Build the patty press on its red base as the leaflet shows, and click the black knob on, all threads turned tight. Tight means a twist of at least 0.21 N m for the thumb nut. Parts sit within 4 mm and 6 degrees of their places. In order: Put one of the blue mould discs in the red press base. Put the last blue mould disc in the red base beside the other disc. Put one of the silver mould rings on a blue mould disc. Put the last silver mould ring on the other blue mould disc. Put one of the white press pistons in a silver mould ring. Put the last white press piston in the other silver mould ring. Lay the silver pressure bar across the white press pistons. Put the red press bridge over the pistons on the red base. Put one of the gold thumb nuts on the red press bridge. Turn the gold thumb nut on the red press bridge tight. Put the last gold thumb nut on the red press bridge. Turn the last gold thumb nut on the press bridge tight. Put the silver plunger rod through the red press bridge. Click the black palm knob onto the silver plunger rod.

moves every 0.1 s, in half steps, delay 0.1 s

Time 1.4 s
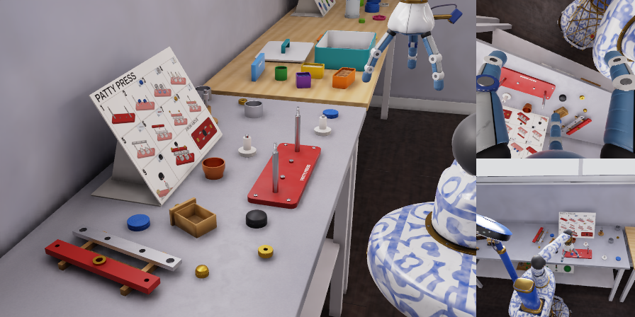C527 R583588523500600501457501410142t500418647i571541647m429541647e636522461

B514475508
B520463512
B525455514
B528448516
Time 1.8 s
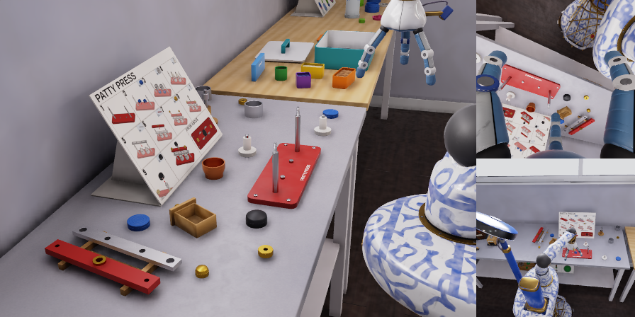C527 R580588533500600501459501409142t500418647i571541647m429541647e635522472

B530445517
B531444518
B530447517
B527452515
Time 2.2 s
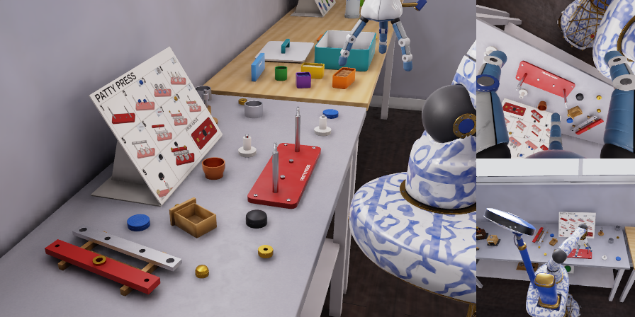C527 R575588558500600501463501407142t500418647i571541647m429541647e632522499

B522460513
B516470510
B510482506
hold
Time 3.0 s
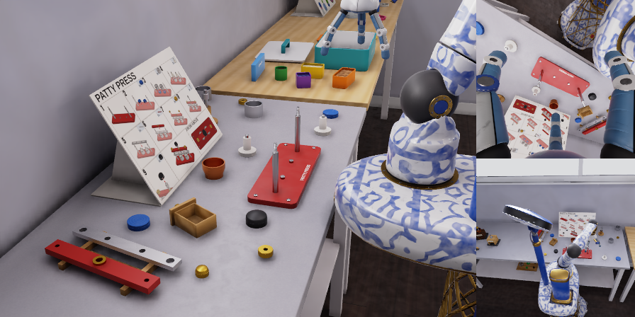C527 R569588577500600501467501406142t500418647i571541647m429541647e628522522

hold
hold
hold
R500512515500502500500t500504500i496498500m504498500
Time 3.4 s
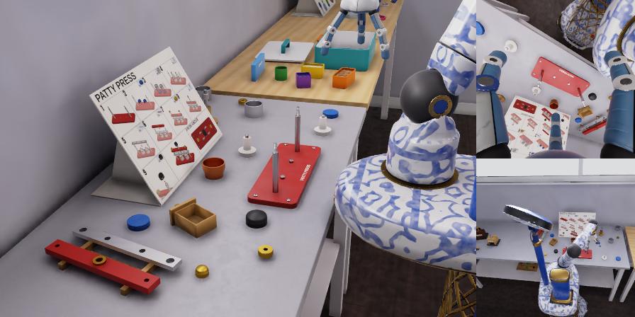C527 R569588577500600501467501406142t500418647i571541647m429541647e628522522

R501530535500506500500t500510500i492495500m508495500
R499552562500510500500t500512500i490494500m510494500
R499566582500512500500t500510500i491495500m509495500e445488545
R500576595502516501500t500507500i491495500m509495500e451500568
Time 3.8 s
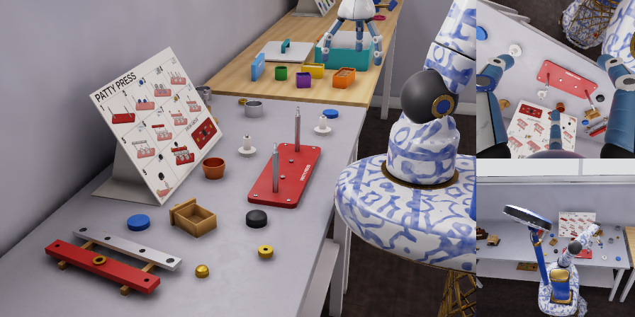C527 R569596586500600500462500407125t500430647i561535647m439535647e623520525

R502580602502520501500t500505500i491495500m509495500e474518591
R503582605504520502500t500505500i491495500m509495500
R503586605504520500500t500506500i491495500m509495500
R502586602503522499500t500507500i491495500m509495500
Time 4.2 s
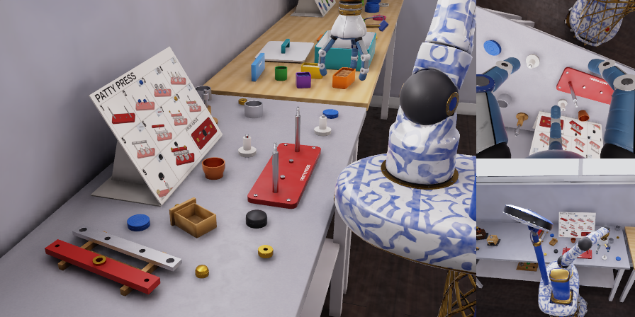C527 R569613608500600499450499413104t500437647i550529647m450529647e617524544

R499586603503522499500t500508500i491495500m509495500
R499586603504522500500t500508500i496498500m504498500
R501586604504522500500t500508500i497498500m503498500
R501586604504522500500t500508500
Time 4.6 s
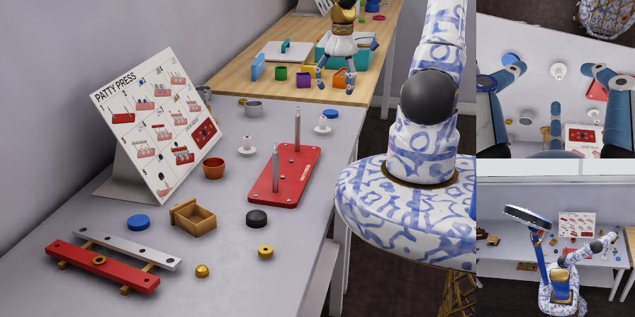C527 R569631629500600499437499422084t500447647i542525647m458525647e616539566

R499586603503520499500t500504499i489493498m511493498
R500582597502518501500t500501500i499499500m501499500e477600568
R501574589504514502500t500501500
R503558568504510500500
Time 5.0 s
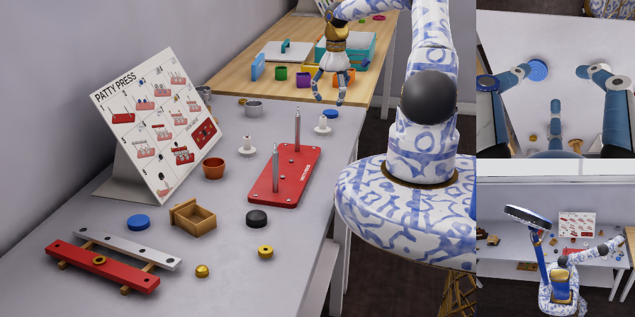C527 R569647648500600498428499430071t500452647i536521646m464521646e610559583

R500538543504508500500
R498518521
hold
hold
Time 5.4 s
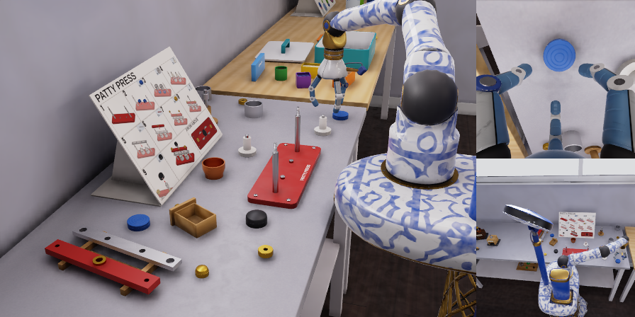C527 R570655658500600499424499435077t500453647i540523647m460523647e606570588

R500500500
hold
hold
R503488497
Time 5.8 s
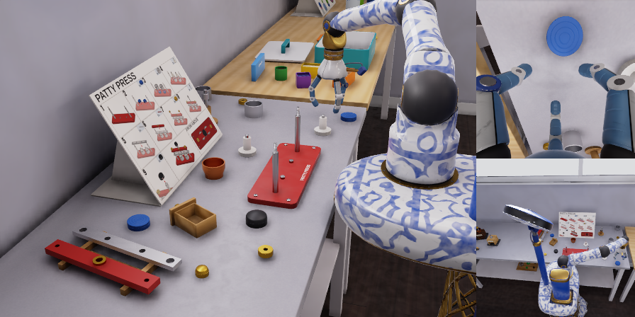C527 R570656658500600500424500435077t500453647i540523647m460523647e606570588

R511476494
R526476485
R539486477
R550498473
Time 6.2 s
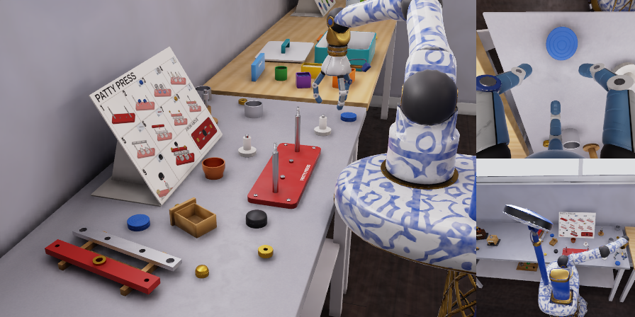C527 R573652656500600500424500435077t500453647i540523647m460523647e609567587

R551512471
R537518478
R518520488
R506514496
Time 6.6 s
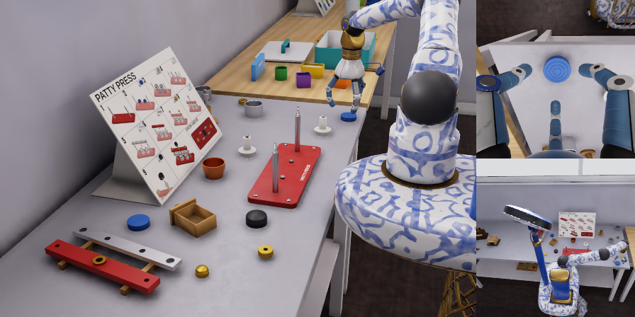C527 R582654651500600500424500435077t500453647i540523647m460523647e617563583

R501506498
hold
hold
R501512498t500503500i497499500m503499500
R503526497t500508500i492496500m508496500
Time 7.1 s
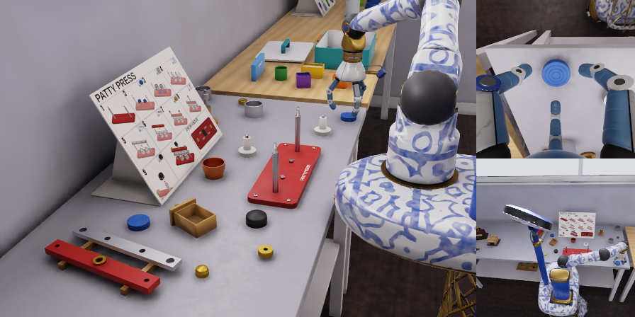C527 R582656650500600500424500435077t500453647i540523647m460523647e618564583

R503532497t500512500i489494500m511494500
R503528499t500512500i489494500m511494500
R500518500t500513500i489493500m511493500
Rt500504499i498498499m502498499
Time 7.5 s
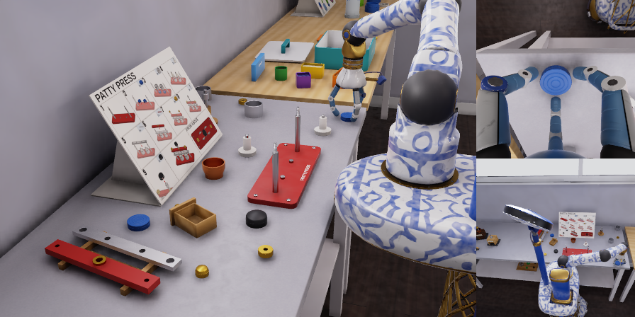C527 R583661650500600500424500435054t500465647i530518647m470518647e619567584

Rt500504499i494496498m506496498
R500502500t500507497i490494496m510494496
Rt500509497i488493496m512493496
Ri489494496m511494496
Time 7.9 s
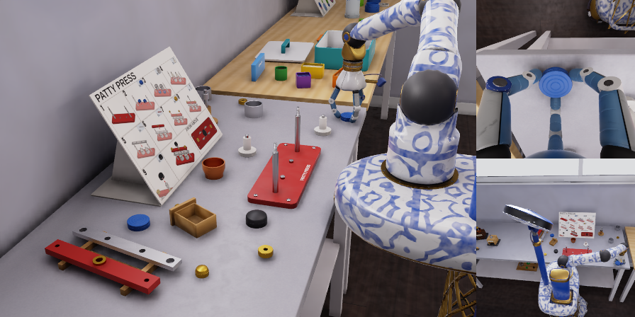C527 R583662650500600500424500435046t500469647i527515647m473515647e618567584

hold
hold
R501484498
R499466493
R495458470e505456478
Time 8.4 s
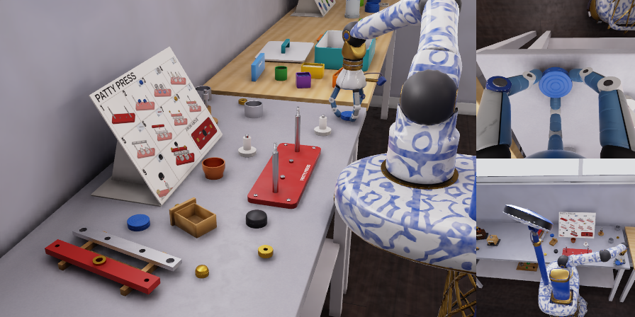C527 R583660650500600500424500435045t500470646i526515646m474515646e619566584

R491460442e509440467
R488462413
R486464391498500499500
R482466378
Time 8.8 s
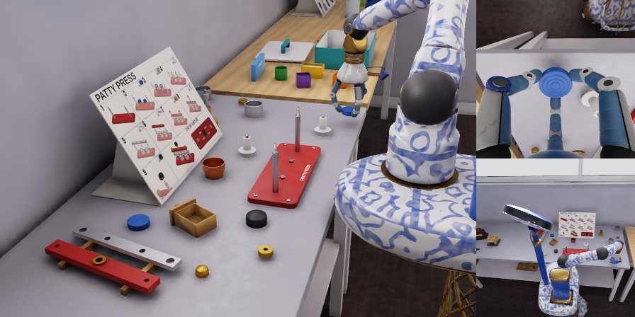C527 R581653639500600501424500435045t500470646i526515646m474515646e621555577

R481468376
R481468376e494426429
R480468378
R473468379
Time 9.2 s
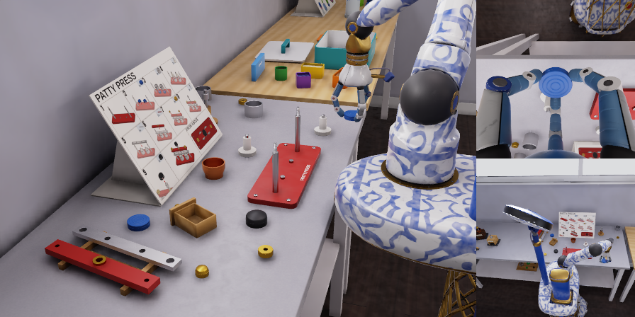C527 R577645611500600501424501435045t500470646i526515646m474515646e622538562

R466468382
R456468391
R448470405e459456440
R437472421e453466455
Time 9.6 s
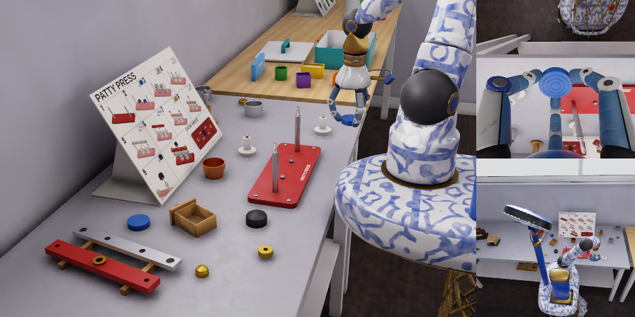C527 R570639590500600501424501434045t500470646i526515646m474515646e617525546

R427474434496500498500e457478474
R417476454e460490497
R408480471
R404490483
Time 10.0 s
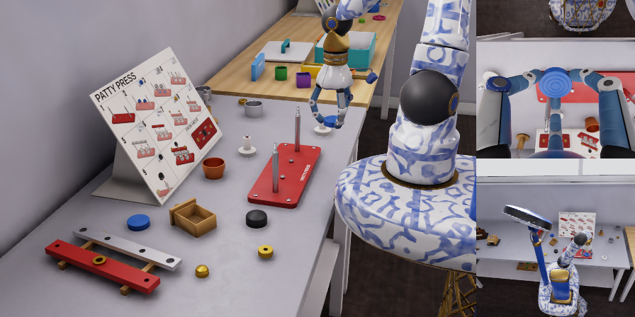C527 R553633575501600501424501435045t500470646i526515646m474515646e607519539

R404502487
R416524490
R434546493
R455566495501500503500
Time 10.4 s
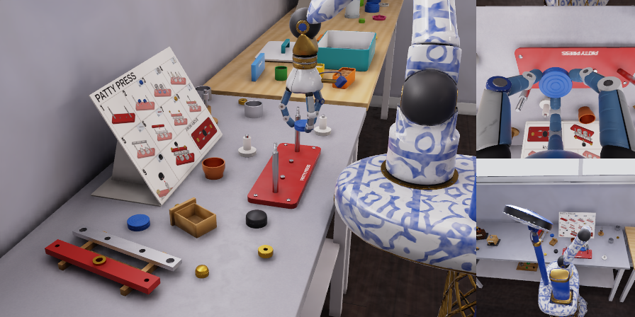C527 R535636572501600500424501434045t500470646i526515646m474515646e596522549

R471574497
R486564498
R496546498
R501524498
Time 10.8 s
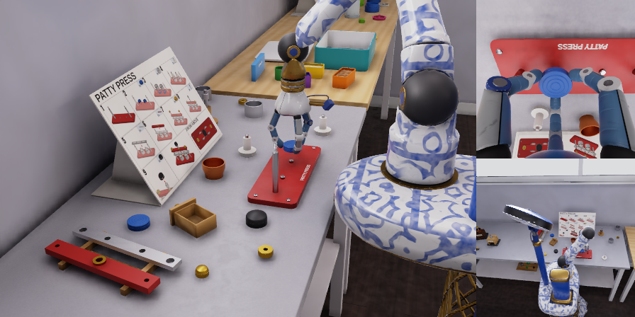C527 R529649572501600500424500435045t500470646i526515646m474515646e587530561

hold
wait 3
R499500502m512495496
hold
R499498502
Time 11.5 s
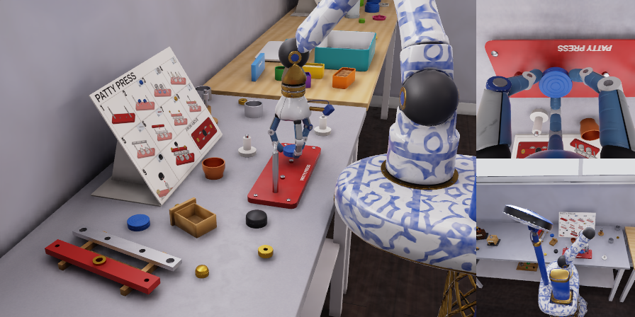C527 R529652571500600500424500435045t500470646i526515646m474515646e586531562

hold
hold
hold
R500508500
R498516499498500499500e486506507
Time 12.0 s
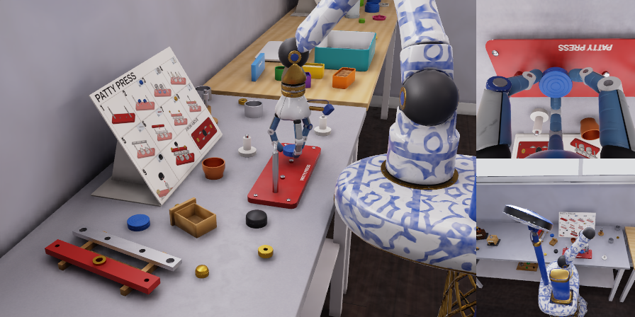C527 R529652572500600500424500435045t500470646i526515646m474515646e586531562

R496520500e483508510
R496518498e487510510
R500516500
R500512500
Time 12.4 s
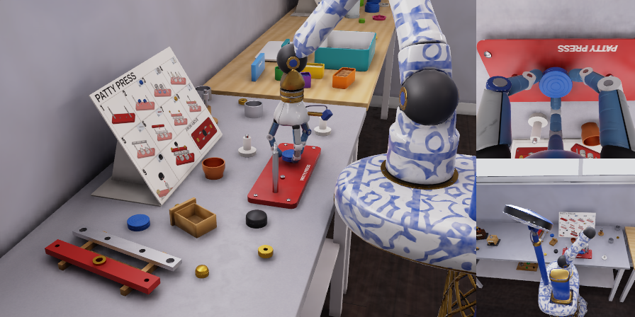C527 R529656572501600499424500435045t500470646i527515646m474515646e583533565

R500510500
R500508500
hold
hold
